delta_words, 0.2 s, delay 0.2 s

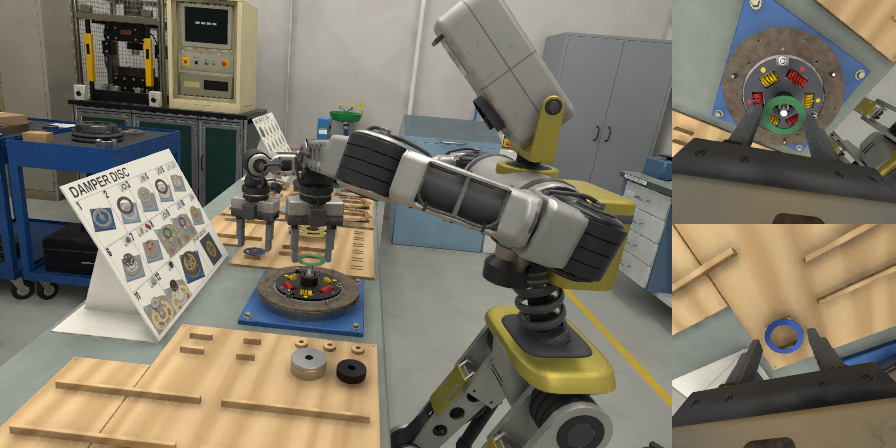R -174 424 1126, 1 100 0, 96 -1 -27, 64. L -22 357 905, 0 100 0, 98 0 21, 59. Base. Camera 457, 2 30 95, 100 -8 0

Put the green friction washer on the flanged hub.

R down 7 tipaway 0 L down 11 close 9
